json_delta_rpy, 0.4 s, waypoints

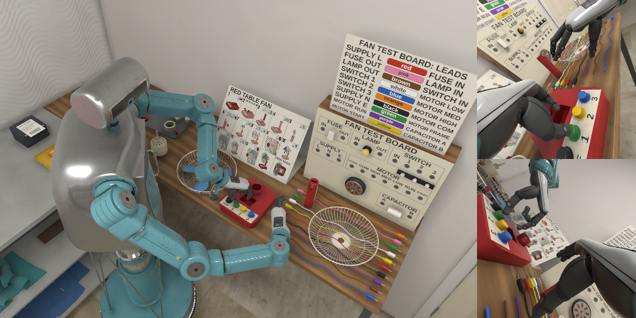R 594 -94 92, 40 59 -70, 1 76 65, 96, tips 15 -12 123, 21 106 124, 4 106 125. L 463 22 71, 15 2 -99, -98 -9 -15, 20, tips 15 -22 124, 15 -71 126, 7 -44 74. Base. Camera 265 -932 1281, 13 69 -71, 99 -16 2

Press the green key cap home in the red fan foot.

{"right": {"position": {"x": 0.0, "y": 0.1, "z": -0.1}, "thumb": {"thumb_x": -0.1, "thumb_y": 0.1, "thumb_z": 0.0}, "index": {"index_x": 0.0, "index_y": -0.1, "index_z": 0.0}}, "left": {"position": {"x": 0.0, "y": -1.0, "z": -9.2}, "rotation": {"roll": 0.1, "pitch": 0.0, "yaw": 0.0}, "grip": 0.20, "thumb": {"thumb_x": 1.7, "thumb_y": -0.5, "thumb_z": 0.6}, "index": {"index_x": -0.1, "index_y": 0.1, "index_z": 0.0}, "middle": {"middle_x": 0.0, "middle_y": -0.1, "middle_z": 0.2}}}
